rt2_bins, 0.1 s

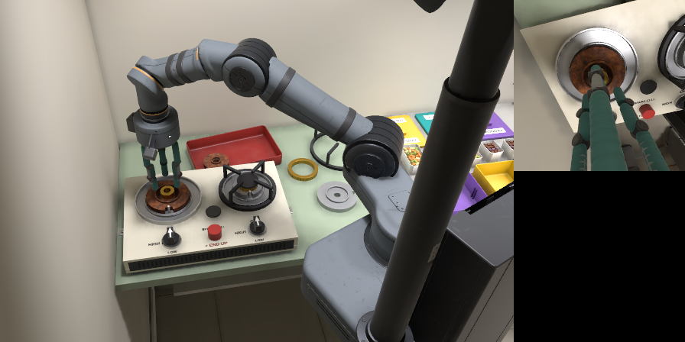R 596 258 137, 1 0 -100, 13 -99 0, 47. Base. Camera -287 565 987, 62 -41 -67, -54 -84 1

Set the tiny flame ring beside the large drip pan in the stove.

0 128 128 122 128 128 128 161 128 128 128
